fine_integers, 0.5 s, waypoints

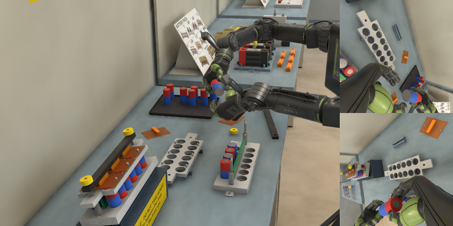R 517 -118 244, 10 99 -5, 62 -10 -78, 24, tips 15 28 124, 24 66 125, 7 67 125, -10 43 56, -22 42 51. L 529 2 244, -12 -99 0, -61 8 79, 45, tips 15 -17 124, 24 -77 125, 6 -77 126, -10 -40 66, -22 -39 59. Base. Camera 922 1377 822, -15 -90 -40, -98 18 -4
51702,-11845,24414,-15833,-4691,-5999,2366,1491,2789,12382,2360,6617,12547,657,6693,12470,-1036,4307,5572,-2207,4224,5086,52860,241,24392,14639,-6012,4236,4541,1468,-1677,12419,2350,-7730,12536,636,-7708,12569,-992,-4001,6604,-2164,-3912,5946,0,0,0

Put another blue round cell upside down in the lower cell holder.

51427,-10865,24632,-15385,-4372,-6085,909,1791,5498,11376,2200,5095,12023,619,5483,11982,-1008,4243,5580,-2117,4087,5146,52756,-571,24355,14635,-6003,4240,4560,1478,-1655,12420,2348,-7764,12532,633,-7713,12566,-993,-4005,6619,-2137,-3980,5912,61,28,1
